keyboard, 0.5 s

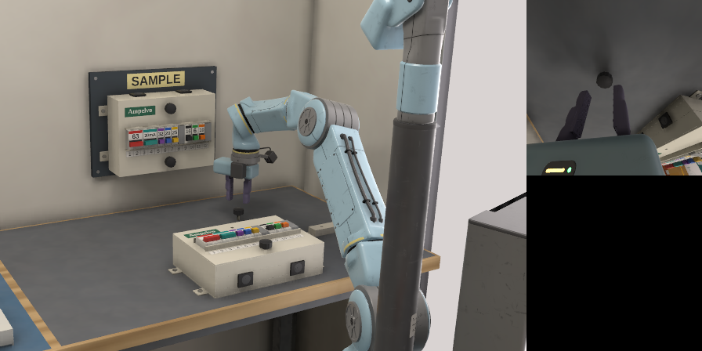R -24 560 1700, 0 100 0, 88 0 -47, 35. Base. Camera 621, 1 28 96, 100 -4 0

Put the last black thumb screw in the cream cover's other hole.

> d1 f25 w2
